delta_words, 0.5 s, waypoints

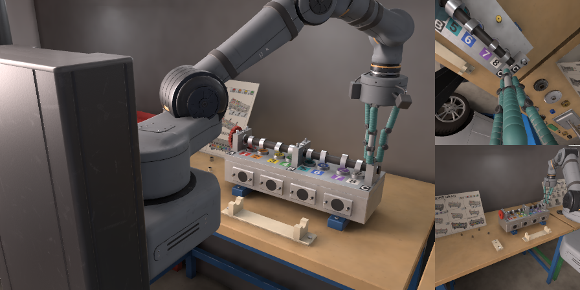R 380 350 879, 0 100 0, 64 0 77, 19. Base. Camera 1359, 0 34 94, 100 0 0

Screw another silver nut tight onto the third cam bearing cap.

R right 0 cw 13 close 13 B500500500
